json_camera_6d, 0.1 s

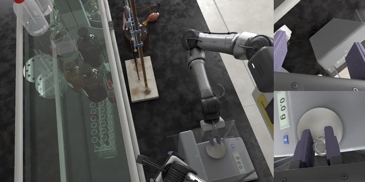R 353 227 1235, 21 94 27, -98 22 1, 19. L 91 258 894, -13 14 98, 58 -79 19, 94. Camera 1372, -11 -46 -88
{"right": {"position": [0.353, 0.227, 1.235], "rotation": [0.049, 0.268, -0.962, -0.976, 0.216, 0.011], "gripper": 0.019}, "left": {"position": [0.091, 0.258, 0.894], "rotation": [-0.804, -0.594, -0.022, 0.580, -0.791, 0.194], "gripper": 0.094}}

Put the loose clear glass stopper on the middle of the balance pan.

{"right": {"position": [0.356, 0.241, 1.227], "rotation": [0.052, 0.259, -0.964, -0.975, 0.222, 0.007], "gripper": 0.001}, "left": {"position": [0.091, 0.258, 0.894], "rotation": [-0.804, -0.594, -0.022, 0.580, -0.791, 0.193], "gripper": 0.094}}
